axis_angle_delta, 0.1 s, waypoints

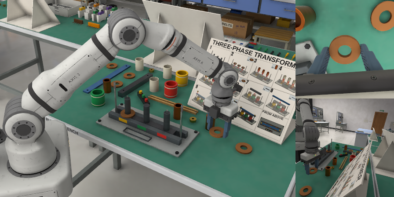R 698 2 864, 0 0 -100, 52 -86 0, 57. Base. Camera 211 -916 1620, 20 83 -52, 97 -24 0

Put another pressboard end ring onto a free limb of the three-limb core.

position: -2.4 1.6 8.4; rotation: 0.02 0.05 -1.00 0.5; gripper: 4.8
